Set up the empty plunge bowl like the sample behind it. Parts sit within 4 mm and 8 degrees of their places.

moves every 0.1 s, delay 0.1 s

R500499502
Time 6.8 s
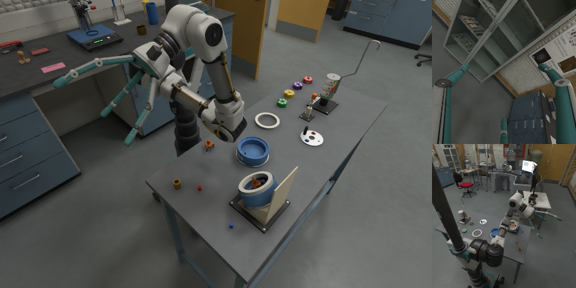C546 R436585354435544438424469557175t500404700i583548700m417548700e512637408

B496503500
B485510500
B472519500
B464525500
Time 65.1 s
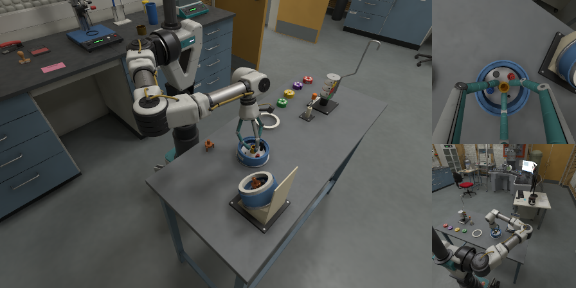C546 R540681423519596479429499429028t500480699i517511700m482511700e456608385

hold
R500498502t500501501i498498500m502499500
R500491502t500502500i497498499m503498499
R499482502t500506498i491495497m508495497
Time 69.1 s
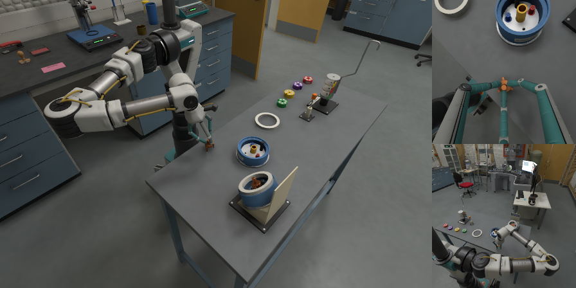C546 R492682433529595508454521414014t500487700i512507700m488507700e393612387

Rt500502500i495497500m501500500
Rt500505498i496498498m505497498
Rt500509496i491495496m510494496
R500498501t500508497i492496496
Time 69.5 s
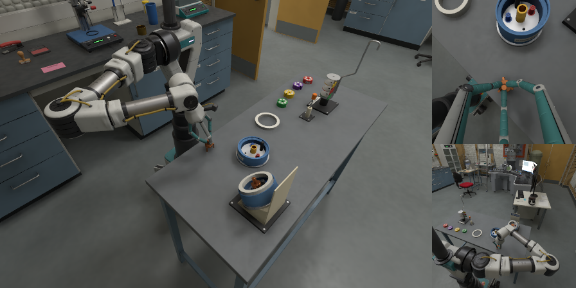C546 R492682433529595508454521414011t500490700i510506700m489506700e393612387

R500491501i492495497
R503482501500502500500
R511474500500506501500
R520469499500511502500e525490490
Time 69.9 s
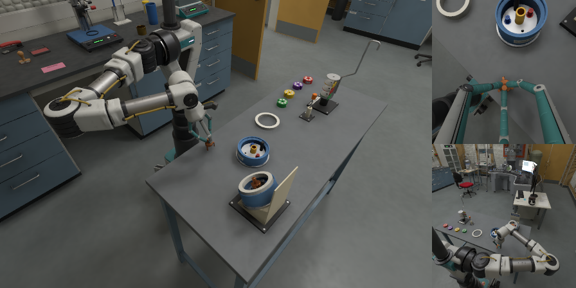C546 R493678433529595508453521414010t500491700i510506700m489507700e393612387

R527472497500516503500i491494496m510494496e537490488
R531476496500520503500t500508497i490494496m511493495e541490488
R532481496500522503500t500509497i489493496m512492495e544492490
R533484496500522503500e544491492
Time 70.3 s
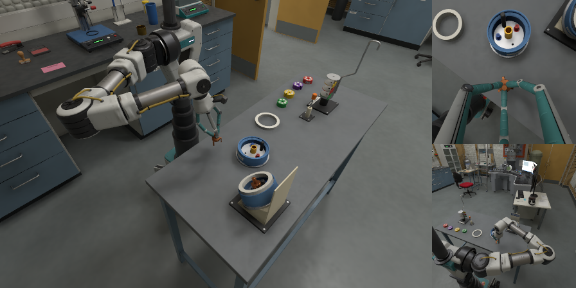C546 R501670431527596503437520425009t500491700i510506700m490506700e406609383

R533486496500522502500i489493495
R534487496500522502500
R533488495500522501500
R534489495499522501500
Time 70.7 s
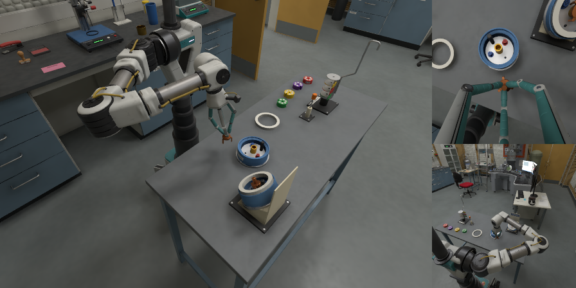C546 R513665429524597497419518444009t500491700i510506699m490506700e422605381

R534490495499523501500
R534491496499523500500
R535492495499522500500
R535494495499522500500
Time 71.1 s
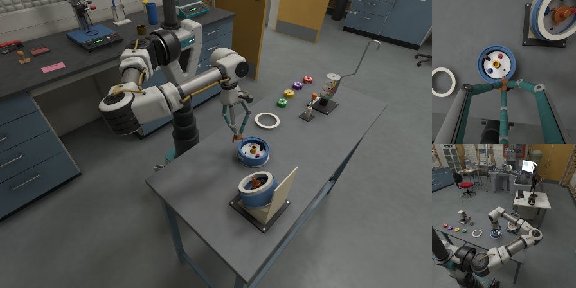C546 R524662427521597491407517467009t500491700i510506699m490506700e437603381

R535499495499520500500
R535504495498517499500
R528509496498511499500e523501505
R519511498499506499500e513502503
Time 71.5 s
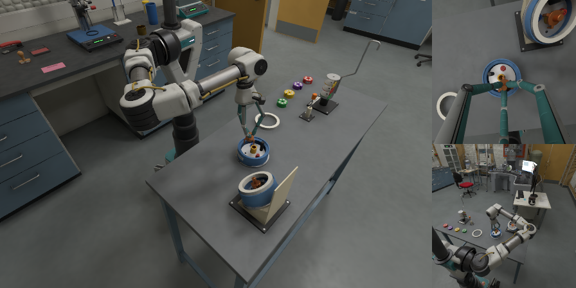C546 R536663424518597485402517489009t500491700i510506699m490506700e450602384

R510508499
hold
hold
hold
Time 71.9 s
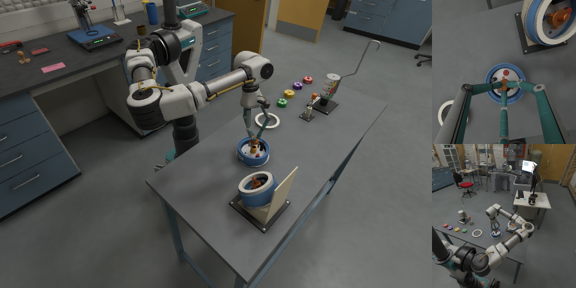C546 R540666423518597484402517492009t500491700i510506699m490506700e454602385

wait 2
R500504503500501501500
R501510503
R501514503500501502500
R501514502
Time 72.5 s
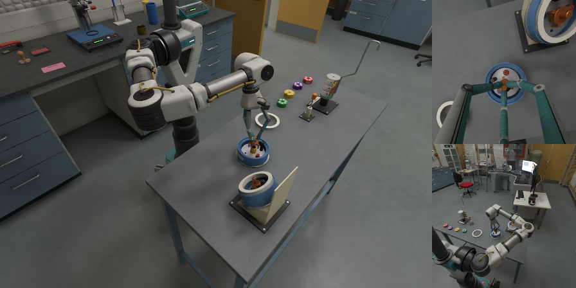C546 R540668424517597484402516493009t500491700i510506699m490506700e454603385

R500513502
R500512502
R499511502
R500510502
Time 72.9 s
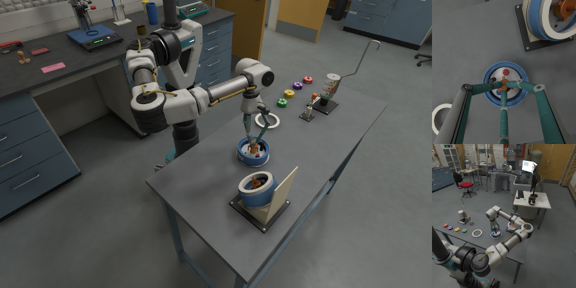C546 R540673424516597484401515493009t500491700i510506699m490506700e455605385

R500507502
hold
hold
Rt500506498i492496497m509495497
R500499501t500502499i497499499m503498499
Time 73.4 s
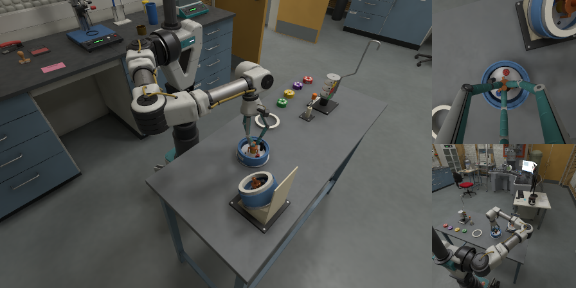C546 R540675424516597484401515493009t500491700i510506699m490506700e455606385

Rt500499500i501500500m499500500
Rt500499500i501501500m499501500
Rt500498500i501501500m498501500
Rt500498500i502501500m498501500
Rt500494500i504502500m495502500
Rt500492500i505503500m495503500
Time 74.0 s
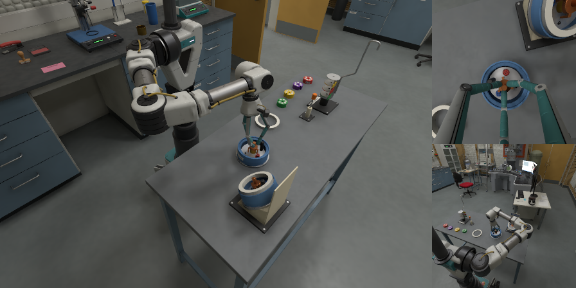C546 R540675424516597484401515493015t500488700i512507699m487508700e455606385

Rm497502500
hold
Rt500498500i502501500m498501500
Rt500493500i507504500m493504500
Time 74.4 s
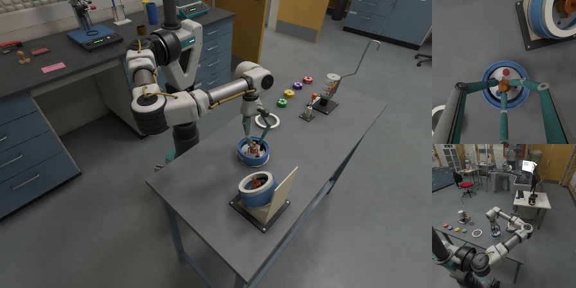C546 R540675424516597484401515493027t500480700i517510700m483510700e455606385

Rt500487500i511507500m489506500
Rt500484500i514508500m486508500
Rt500478500i515508500m485508500
Rt500470500i515508500m485508500
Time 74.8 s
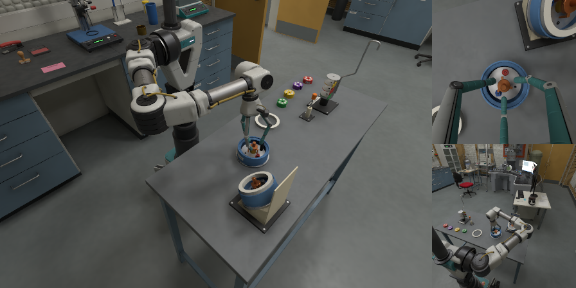C546 R539675424516597484401515493054t500471699i531518700m469518700e455606385

Rt500468499i515509500m485509500
Rt500484500i515509500m485509500
Rt500490501i515509500m485509500
Rt500491501i515509500m485508500
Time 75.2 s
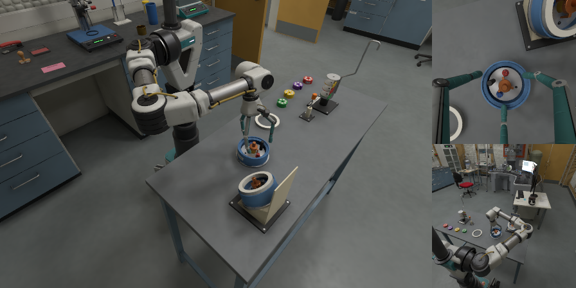C546 R540675424516597484401515493108t500436699i551529700m449529700e456606385

Rt500491500i512507500m486508499
Rm484509499
Rm483510498
Rt500499500m481511497
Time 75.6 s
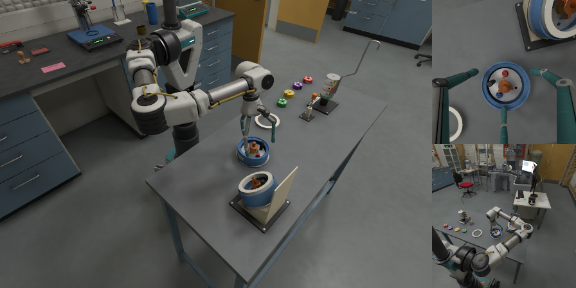C546 R540675423516597484401516493128t500426699i565537700m445531701e455606385

Rm480512496
Rm478513496
R498498504m477514496
R498491504m475514495
R499482507m474515495
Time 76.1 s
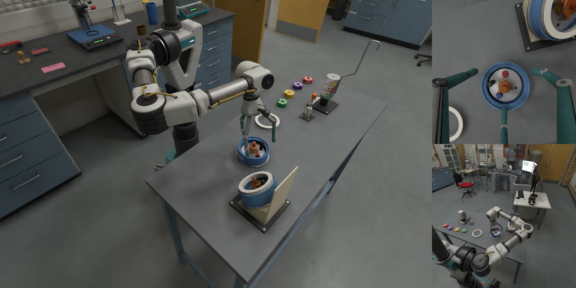C546 R540674423516597484401516493131t500425700i565537700m443533701e455606385

R503473515500499501500m480511495
R510469524501498501500m508495502
R518477538502495504500m515491503
R524487551503492505500m513492503
